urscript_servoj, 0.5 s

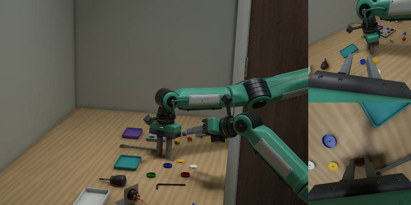R joints 74 -4 -48 28 -133 91 -31, 809 -57 13, 3 5 -100, 82 -57 -1, 25. L joints 38 25 -31 106 -137 54 -22, 712 89 150, 72 -59 -37, -69 -61 -39, 37. Torso joints 557. Camera 852 1678 700, 0 -96 -27, -100 -1 3
servoj([1.2837, -0.0680, -0.8386, 0.4913, -2.3293, 1.5801, -0.5402]) # right
rq_move(197) # right
servoj([0.6682, 0.4428, -0.5340, 1.8500, -2.3959, 0.9469, -0.3773]) # left
rq_move(170) # left
set_torso([0.557])

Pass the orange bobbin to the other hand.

servoj([1.2610, -0.0057, -0.8512, 0.7508, -2.3150, 1.6384, -0.5192]) # right
rq_move(220) # right
servoj([0.6862, 0.4118, -0.5501, 1.8131, -2.4141, 0.9392, -0.3797]) # left
